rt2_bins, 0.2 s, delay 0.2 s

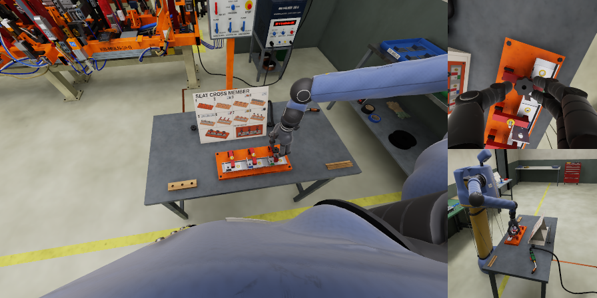R 538 -353 104, 0 0 -100, -97 -24 0, 38, tips 0 -31 176, 15 30 178, -15 30 178. Base. Head -8 58. Camera 124 -18 843, 52 -7 -85, -14 -99 0

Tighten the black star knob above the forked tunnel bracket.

0 127 128 128 130 127 201 192 128 128 128 128 128 128 128 128 128 128 128 128 128 128
